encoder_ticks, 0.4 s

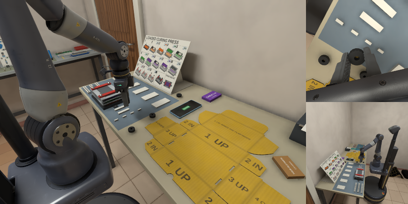R joints -21 12 113 0 56 -122, 345 106 86, 0 -1 -100, 60 80 0, 27. Torso joints 455. Base. Camera 94 -477 445, 48 71 -51, 80 -59 -7
1813,2180,3331,2042,2681,661,27,455,0,0,2048

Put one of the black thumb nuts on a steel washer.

1625,2208,3269,2042,2714,675,20,456,0,0,2048
